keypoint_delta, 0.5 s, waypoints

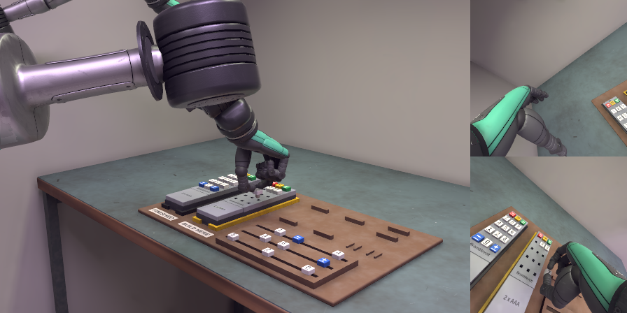R 40 322 926, -1 100 0, 74 1 67, 2, tips 18 33 106, 18 58 108, 7 44 65, -10 41 58, -22 41 53. L -108 98 1190, 0 100 0, -71 0 -70, 96, tips 15 12 123, 21 -106 124, 4 -106 125, -13 -107 122, -28 -104 102. Base. Camera 378, 0 26 96, 100 1 0

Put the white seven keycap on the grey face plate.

R517509584504500505497500499t499503499i501496498m500501499r500502499l500500500 L500500500 B500500500
